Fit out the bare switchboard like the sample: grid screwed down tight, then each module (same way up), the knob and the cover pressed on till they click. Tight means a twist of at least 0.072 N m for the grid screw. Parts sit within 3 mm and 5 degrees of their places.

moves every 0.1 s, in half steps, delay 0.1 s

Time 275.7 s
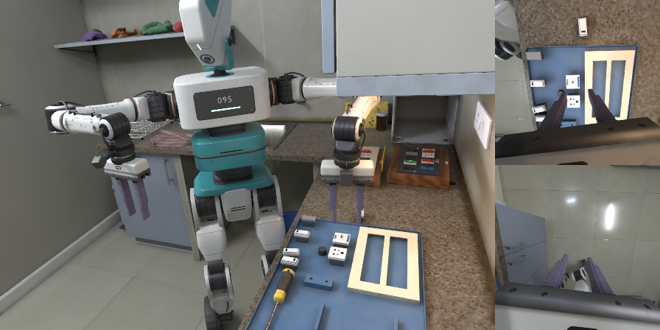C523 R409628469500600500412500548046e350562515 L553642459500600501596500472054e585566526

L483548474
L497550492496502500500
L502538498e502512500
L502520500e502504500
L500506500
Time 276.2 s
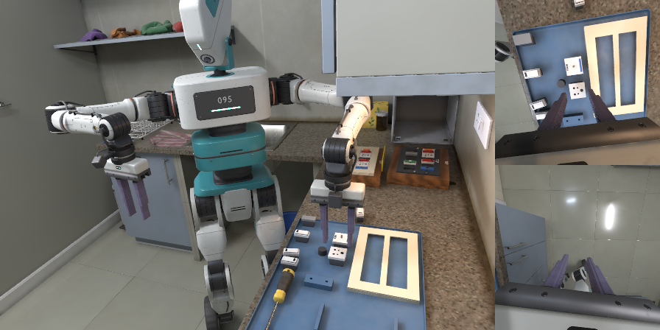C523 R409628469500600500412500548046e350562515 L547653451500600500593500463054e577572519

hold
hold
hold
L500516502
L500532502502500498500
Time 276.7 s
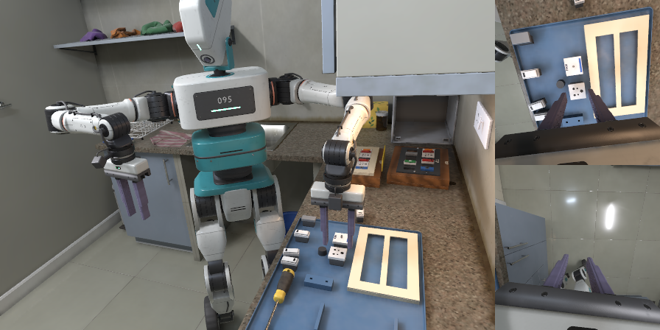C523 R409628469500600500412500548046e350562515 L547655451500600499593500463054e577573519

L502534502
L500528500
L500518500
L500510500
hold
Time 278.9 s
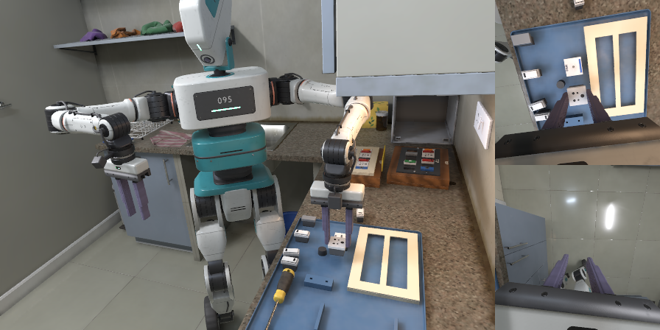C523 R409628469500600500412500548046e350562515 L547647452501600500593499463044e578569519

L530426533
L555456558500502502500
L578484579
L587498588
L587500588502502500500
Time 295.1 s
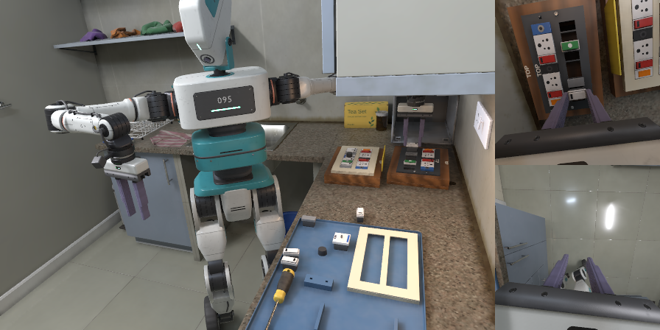C523 R409628469500600500412500548046e350562515 L659650604500600500410500543044e588582630

L500510500
hold
L500500500
hold
L500502500
L500510500
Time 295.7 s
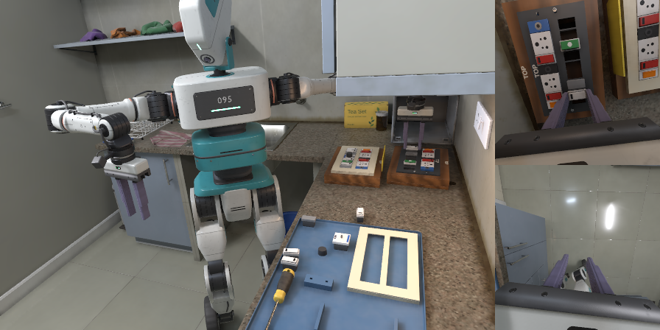C523 R409628469500600500412500548046e350562515 L659653603500600500410500543044e588583630

L500520500
L500528500
L500532500
L500532500
L500540500
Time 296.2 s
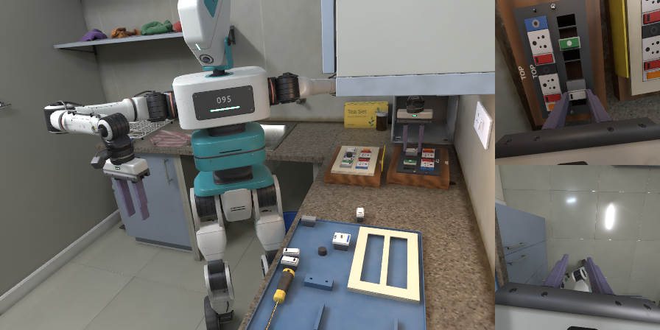C523 R409628469500600500412500548046e350562515 L659656603501600501410501543044e588584629

hold
hold
L500516500e494510503
L500502500e496506502
L500500500
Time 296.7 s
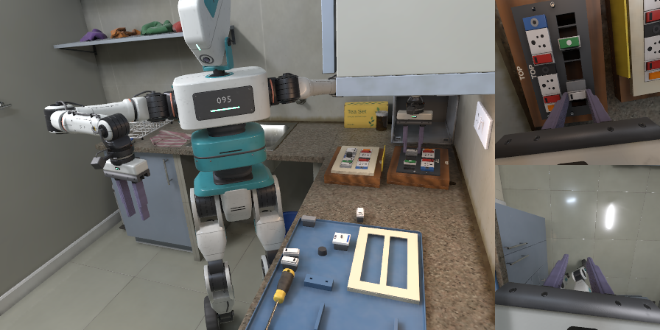C523 R409628469500600500412500548046e350562515 L659657603501600500410501543044e588585629

hold
hold
hold
L500498500500500502510
L498498500500500502505
hold
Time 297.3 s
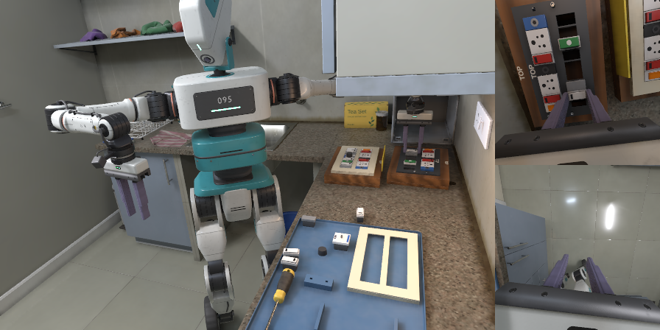C523 R409628469500600500412500548046e350562515 L659657603500600500410500543044e588585630

hold
L500490500
L500470500
L495448495500504500500
L486432486500510500500
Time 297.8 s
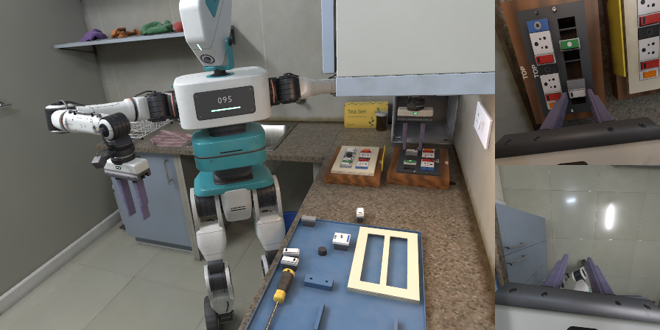C523 R409628469500600500412500548046e350562515 L659652603500600500410500543049e588584630

L463440462500522500505
L433470429500540500500
L415494409500550500500
L408502404500554502500e491512507
L406502402500556502500
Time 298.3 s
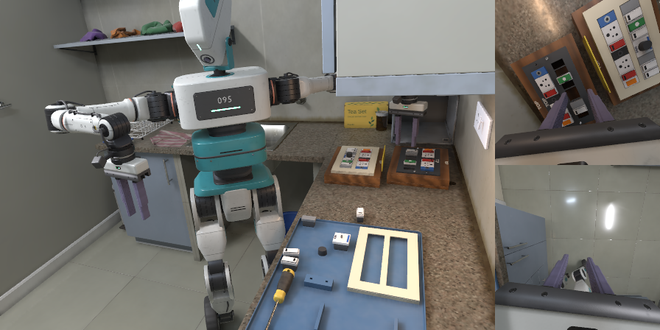C523 R409628469500600500412500548046e350562515 L640642584501600501433500574054e585581634

L408502402498556502500
L408502402498556504500
L406502400498556504500e529498468
L406502400500556502500e535502458
L408500402498556502500e542494443
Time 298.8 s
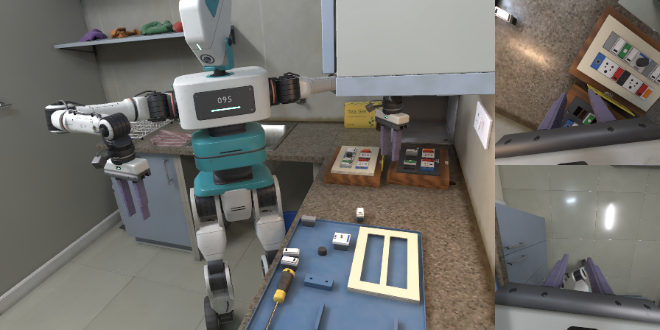C523 R409628469500600500412500548046e350562515 L617642559501600501475499597054e589580630

L408500402498556502500e545488434
L408500402498556502500e547488420
L408500402498556502500
L408500402498554502500
L408500404500554500500
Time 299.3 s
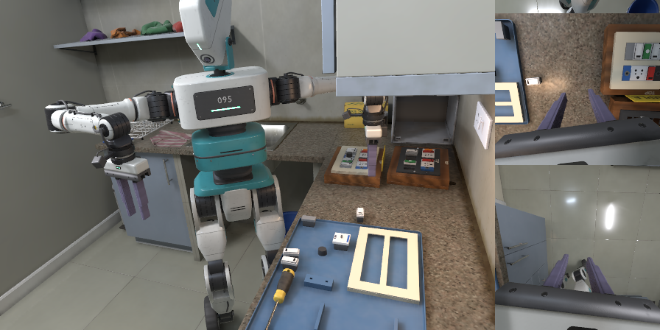C523 R409628469500600500412500548046e350562515 L592642532500600501529499596054e601577609

L410500404500556500500
L410502402498556502500
L410500402498554502500
L410500404498554502500e482476365
L408500404498554502500e468478367
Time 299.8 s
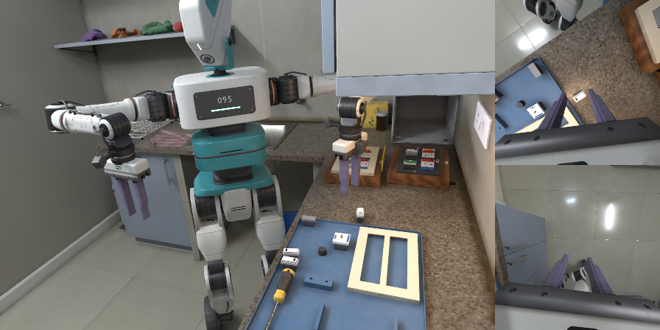C523 R409628469500600500412500548046e350562515 L567642505501600501574499568054e607570572

L410498402498554500500e455480370
L410500402498556500500
L410500402498556502500
L410500402498554502500
L410500402498554500500
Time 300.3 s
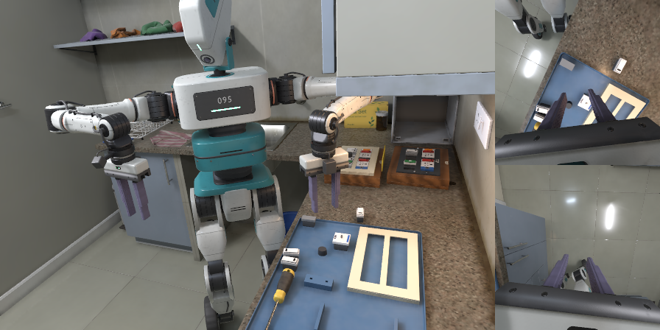C523 R409628469500600500412500548046e350562515 L541642478500600501598500520054e593565536

L410498402496556500500e407500412
L412500404496554500500e403502425
L416502405498552500500e393510432
L435516425498542500500e410516450
L463538456496524500500
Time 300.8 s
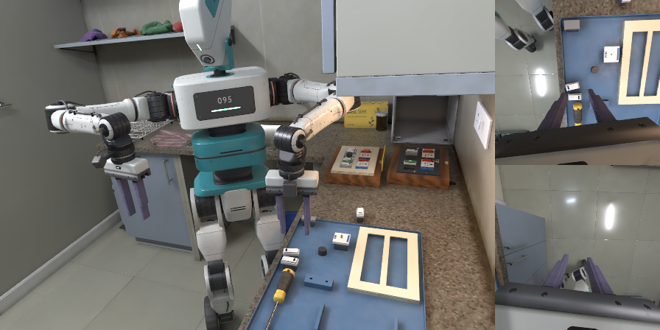C523 R409628469500600500412500548046e350562515 L517643452500600501595500469054e565567511

L488552481496510500500
L501546492498502500500
L504532498
L502514498
hold
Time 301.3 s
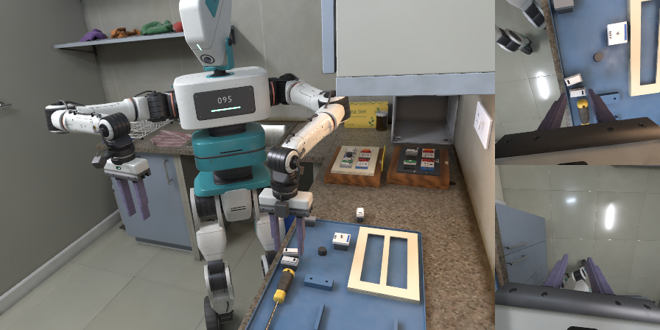C523 R409628469500600500412500548046e350562515 L514654448500600500593500462054e557574508

hold
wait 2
L500516500
L502532500
L502534500
L500528498
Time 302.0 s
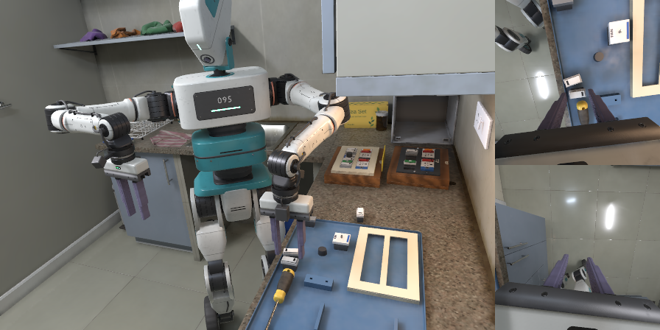C523 R409628469500600500412500548046e350562515 L514657448500600500593500463054e557575508

L500520500
L500512500
hold
L500500500
L500498500498500500460
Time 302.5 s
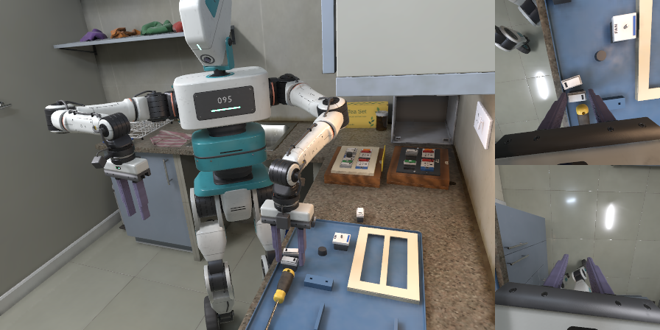C523 R409628469500600500412500548046e350562515 L514662448500600500593500463054e556578508

L500498500498500500460
L500500500500500500460
hold
hold
L500500500500500500490
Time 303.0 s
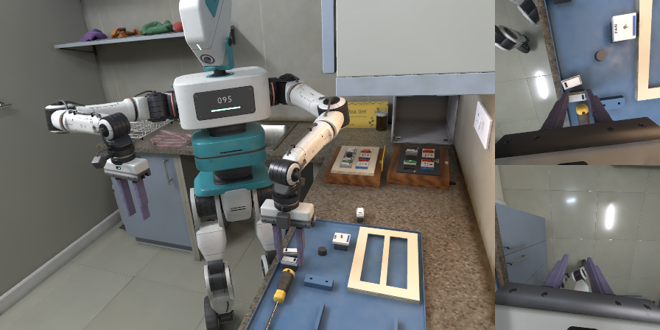C523 R409628469500600500412500548046e350562515 L514661448500600500593500463044e557578508

L500500500500500500490
L500500500500500500490
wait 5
L500478500
L500454500
L500426500e508458501
L502410504e513448507
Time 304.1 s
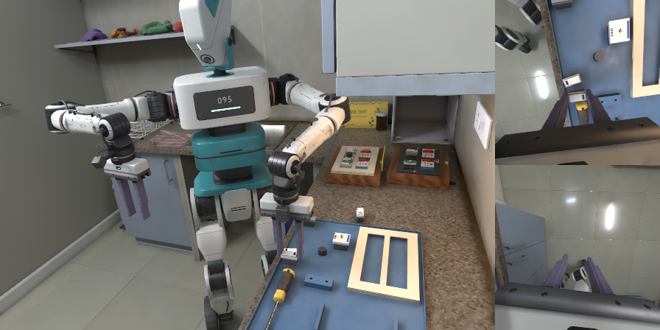C523 R409628469500600500412500548046e350562515 L514655448500600499593500463044e557576508

L519414524e534450516
L542432545
L566460569
L583490589
L590500598502502502500
